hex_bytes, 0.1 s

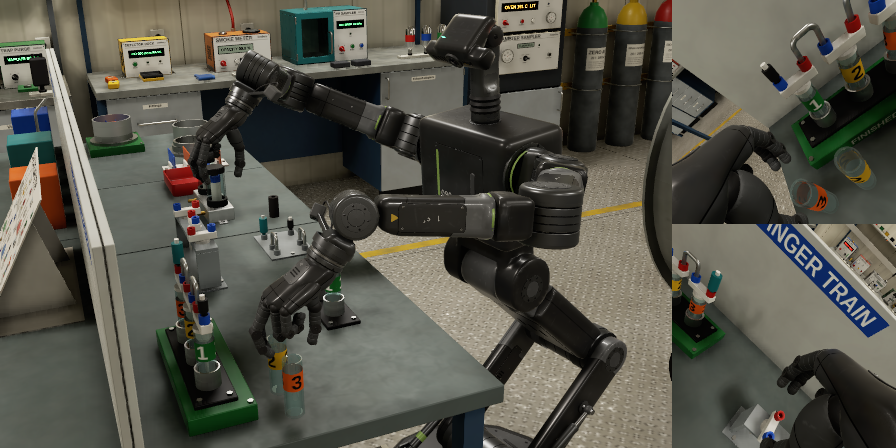R -248 447 1465, 0 100 0, -85 0 -53, 56, tips 15 11 124, 24 82 125, 6 82 125, -10 41 66, -21 39 59. L -87 575 1001, 0 100 0, 93 0 37, 55, tips 15 -12 124, 24 -82 126, 6 -82 125, -10 -41 66, -21 -39 60. Base. Camera 706, -1 36 93, 100 3 0

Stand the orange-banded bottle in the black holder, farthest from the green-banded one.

8008008008008008006818008008008008008008008008008008008008008008008008008008008008006BB800800800800800800800800800800800800800800800800800800
